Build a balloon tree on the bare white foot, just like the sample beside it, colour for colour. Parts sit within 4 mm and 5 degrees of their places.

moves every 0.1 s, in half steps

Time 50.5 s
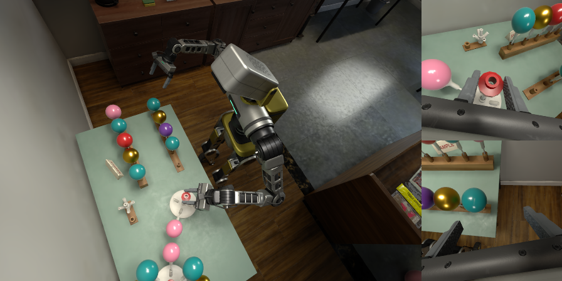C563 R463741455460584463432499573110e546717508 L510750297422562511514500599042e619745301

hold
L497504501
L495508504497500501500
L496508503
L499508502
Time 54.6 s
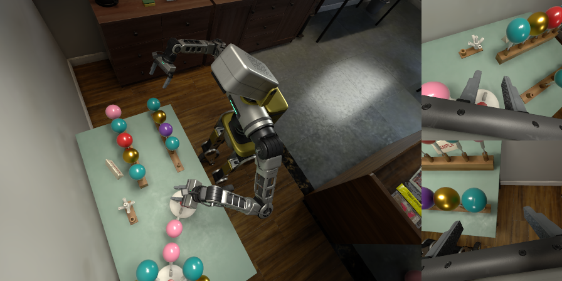C563 R463741455460584463432499573110e546717508 L495741299430570515521500598038e596740286

L394510496501514489500e379488495
L397526490501512489500
L404544487500510491500
L407556484498508495500
L414566479499504497500
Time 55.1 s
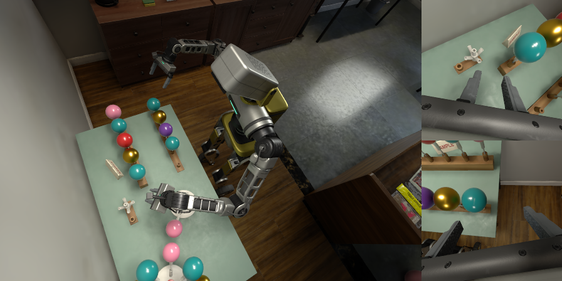C563 R463741455460584463432499573110e546717508 L469749296440577522531497595038e568736287

L420572477498502499500
L427580476497498501500
L432584474496496503500
L443580480495496504500
L452570489
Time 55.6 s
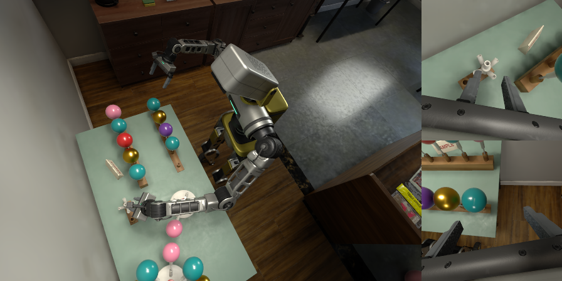C563 R463741455460584463432499573110e546717508 L450769290440577520530499595038e554734295

L472544497
L489518499
hold
hold
hold
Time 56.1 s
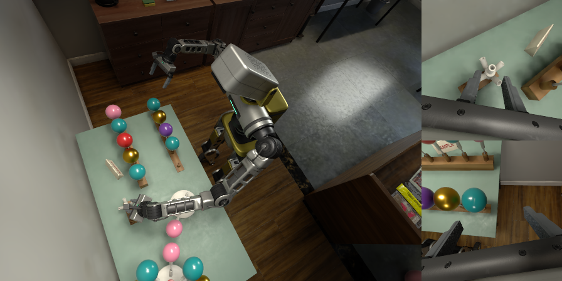C563 R463741455460584463432499573110e546717508 L447775289439577519530500595038e550733297

hold
L485518503
L471536508499498502500
L467540512
L473534509
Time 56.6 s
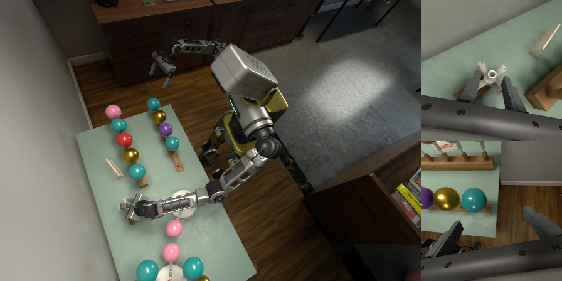C563 R463741455460584463432499573110e546717508 L441782291438576519529500596038e545732301

L481524506
L487516503
L493508501
hold
hold
hold
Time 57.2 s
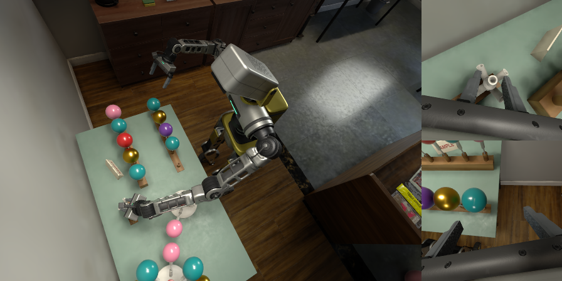C563 R463741455460584463432499573110e546717508 L439785292438576519529500596038e540729304

L500500500500500500462
hold
hold
hold
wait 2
L500484500
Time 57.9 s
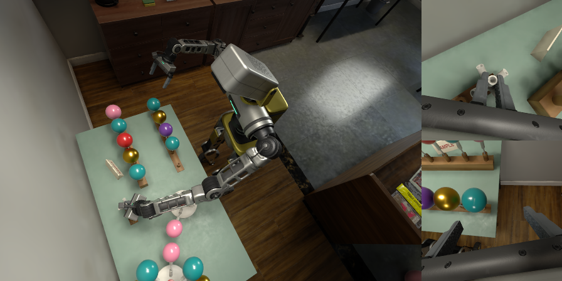C563 R463741455460584463432499573110e546717508 L439785292438576519529500596014e540729304

L500468500
L502456501
L504454500501502498500
L522458496500502496500
L543462491499502493500
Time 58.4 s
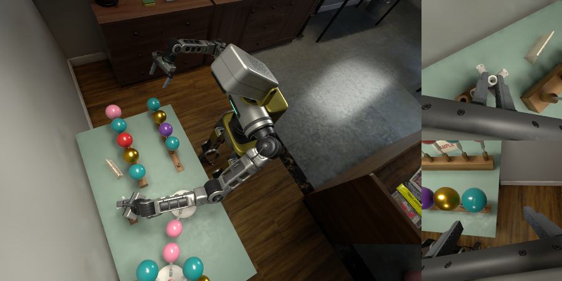C563 R463741455460584463432500573110e546717508 L441774291439577519530500596014e544730300

L564464490500504491500
L576462492500504491500
L588458495500504491500
L597454500501504494500
L599450503
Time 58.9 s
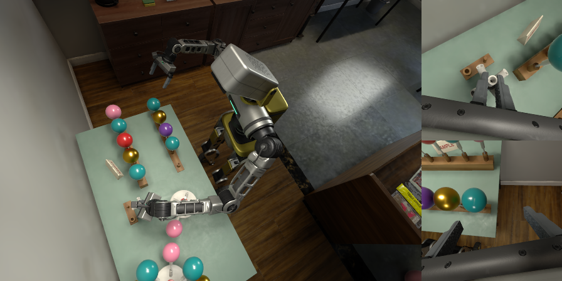C563 R463741455460584463432500573110e546717508 L462763289445581520532499595014e561735290

L597448507502502496500
L594446510501500498500
L593446511502500501500
L594446514503500504500
L593444516502498505500
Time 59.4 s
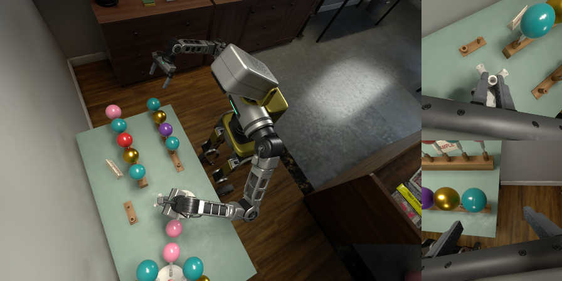C563 R463741455460584463432500573110e546717508 L487749292445581520532498595014e583735282

L588446518501498507500
L580452519501498507500e574492495
L570460518501498507500
L557470516501498507500
L539492511
